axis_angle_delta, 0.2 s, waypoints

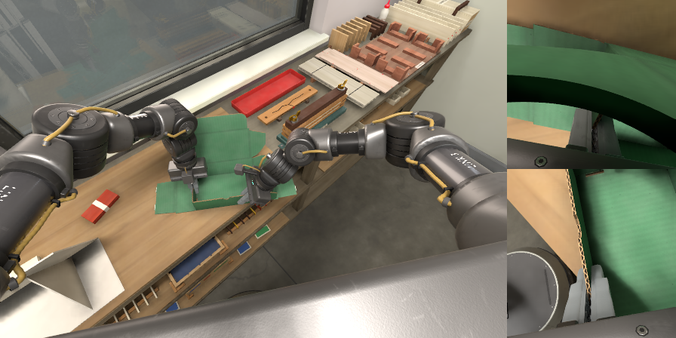R 467 -39 46, 5 54 -84, 100 -3 3, 3. L 538 110 38, -20 1 -98, -3 -100 0, 3. Base. Head -11 56. Camera 117 -14 737, 55 -10 -83, -18 -98 0

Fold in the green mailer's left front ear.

right position: 0.0 0.2 -0.8; rotation: 0.32 0.94 0.13 0.8; gripper: 0.0
left position: -0.1 0.1 -1.3; rotation: -0.04 -1.00 0.00 7.1; gripper: 0.4
base: 0.0 0.0 0.0
